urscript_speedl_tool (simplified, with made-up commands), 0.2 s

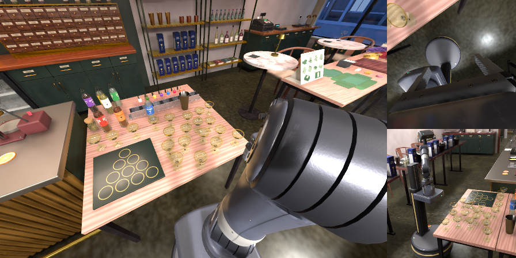R 273 472 328, 0 100 0, 96 0 28, 110. Base. Head -16 45. Camera 782, 0 70 71, 100 0 0

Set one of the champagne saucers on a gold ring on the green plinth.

speedl(in_tool([-0.004, 0.012, 0.002, 0.01, 0.00, 0.00]), a=5)
rq_move(0)
set_base([0.032, 0.075, 0.06])
set_head([0.00, 0.00])
